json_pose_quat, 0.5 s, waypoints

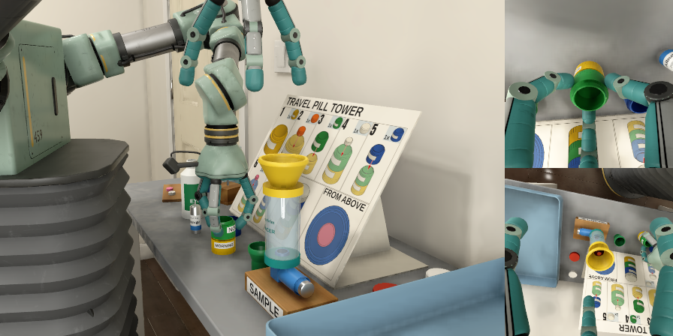R 402 -201 324, 0 0 -100, 0 100 0, 142, tips 0 -82 147, 71 41 147, -71 41 147. L 381 49 52, 0 0 -100, -67 75 0, 42, tips 0 29 146, 24 -14 146, -25 -14 146. Base. Camera 348 -762 340, 10 97 -22, 99 -11 0
{"right": {"position": [0.402, -0.201, 0.324], "rotation": [0.001, 0.000, -1.000, 0.000], "gripper": 0.142, "thumb": [0.000, -0.082, 0.147], "index": [0.071, 0.041, 0.147], "middle": [-0.071, 0.041, 0.147]}, "left": {"position": [0.381, 0.049, 0.052], "rotation": [0.000, 0.357, -0.934, 0.000], "gripper": 0.042, "thumb": [0.000, 0.029, 0.146], "index": [0.024, -0.014, 0.146], "middle": [-0.025, -0.014, 0.146]}, "base": [0.000, 0.000, 0.000]}

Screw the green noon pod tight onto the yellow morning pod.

{"right": {"rotation": [0.001, 0.000, -1.000, 0.001]}, "left": {"position": [0.380, 0.050, 0.050], "rotation": [0.001, 0.373, -0.928, -0.001], "gripper": 0.053, "thumb": [0.000, 0.034, 0.147], "index": [0.030, -0.017, 0.146], "middle": [-0.030, -0.017, 0.147]}}
